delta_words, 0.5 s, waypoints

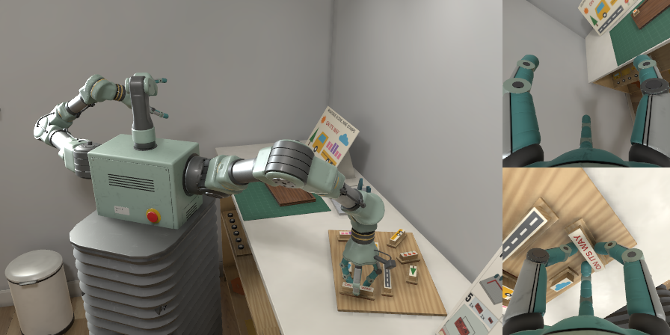R 280 813 1041, 0 100 0, -98 0 -18, 30, tips 0 -23 146, 20 11 146, -19 11 146. L -359 481 1727, 74 37 56, 40 43 -81, 142, tips 0 82 147, 71 -41 147, -71 -41 147. Base. Camera 846, -1 40 92, 100 1 0

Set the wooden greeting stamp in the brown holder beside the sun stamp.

R up 29 tipaway 0 close 19t500504500i495498500m505497499 L right 0 tipaway 0 B500500500
